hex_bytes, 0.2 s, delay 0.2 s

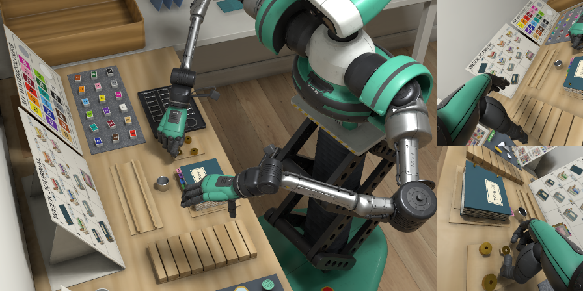R -109 1535 1542, -2 100 -4, -27 -4 -96, 14, tips 17 26 106, 17 68 107, 6 43 74, -10 41 66, -21 39 60. L -10 1347 1167, -21 98 8, 93 22 -29, 96, tips 15 12 123, 21 -106 124, 4 -106 125, -13 -107 122, -28 -104 102. Base. Camera 1553, 1 70 71, 100 -1 0

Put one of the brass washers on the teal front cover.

800800800800800800D9F800800800800800800800800800800800800800800800800800800800800800000800800800800800800800800800800800800800800800800800800
